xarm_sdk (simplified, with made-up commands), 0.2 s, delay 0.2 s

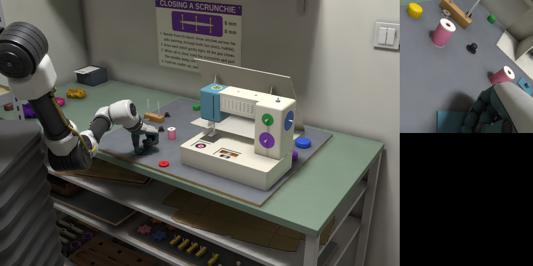R 533 -309 814, 0 0 -100, 90 -43 0, 3, tips 17 33 107, 18 58 108, 6 43 74, -9 41 66, -21 39 59. Base. Camera -916 -668 1570, 90 10 -42, 9 -100 -2
arm.set_servo_cartesian([533.3, -309.1, 813.6, 180.0, 0.1, 64.8])
arm.set_gripper_position(27)
arm.move_thumb(17.4, 32.6, 106.6)
arm.move_index(18.2, 58.2, 108.4)
arm.move_middle(6.5, 43.2, 74.1)
arm.move_ring(-9.4, 40.8, 65.6)
arm.move_little(-21.0, 39.4, 59.2)
base.move(0.0, 0.0, 0.0)

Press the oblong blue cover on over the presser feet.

arm.set_servo_cartesian([533.4, -309.2, 820.5, 180.0, 0.1, 64.8])
arm.set_gripper_position(21)
arm.move_thumb(17.5, 33.0, 106.2)
arm.move_index(18.2, 56.9, 107.1)
arm.move_middle(6.5, 43.2, 72.1)
arm.move_ring(-10.4, 40.8, 63.6)
arm.move_little(-21.1, 39.4, 57.1)
